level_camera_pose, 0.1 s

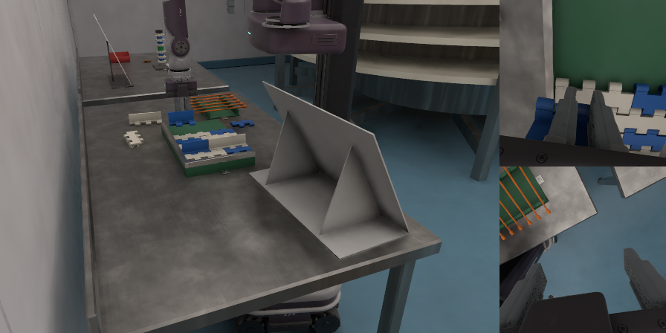R -83 144 1839, 0 100 0, -8 0 100, 94. L -214 418 1207, 0 100 -1, 96 0 27, 18. Base. Camera 520, 0 44 90, 100 0 0
R479536710500600500492500600094 L446604552500600499596500527018 B500500500

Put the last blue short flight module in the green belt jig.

L447604558501600500593499536000
